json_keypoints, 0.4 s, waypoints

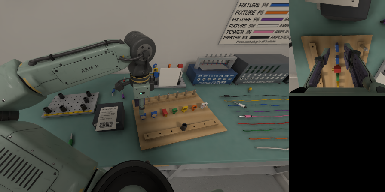R 518 -76 103, 0 1 -100, 100 -7 0, 38. Base. Camera 235 -20 452, 69 -18 -70, -25 -97 0
{"arm": {"points": [517.1, -76.9, 223.3, 488.7, -74.3, 103.2, 546.7, -78.1, 103.5]}, "base": [0.0, 0.0, 0.000]}

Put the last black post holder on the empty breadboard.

{"arm": {"points": [437.1, -209.4, 218.0, 408.4, -208.1, 97.9, 466.5, -210.7, 98.1]}, "base": [-0.2, 0.0, 0.000]}
